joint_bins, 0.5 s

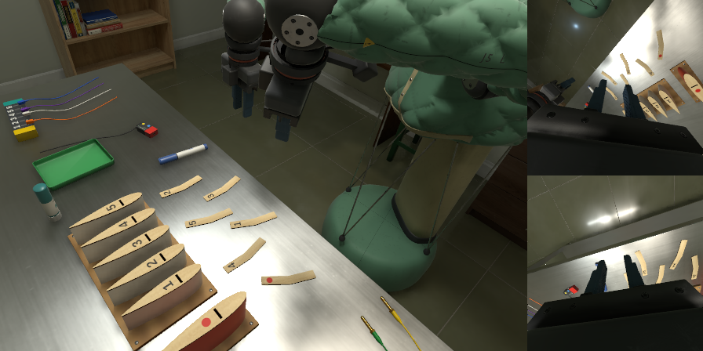R joints 98 2 -87 85 -82 93 -128, 701 277 158, -1 0 -100, -53 85 0, 32. L joints -13 115 20 100 133 -88 -6, 645 556 311, -4 -31 -95, 39 87 -30, 30. Torso joints 561. Camera 739 1005 634, -10 -71 -69, -99 8 7

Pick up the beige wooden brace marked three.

116 91 119 77 115 120 58 73 60 155 166 78 171 131 60 71 128
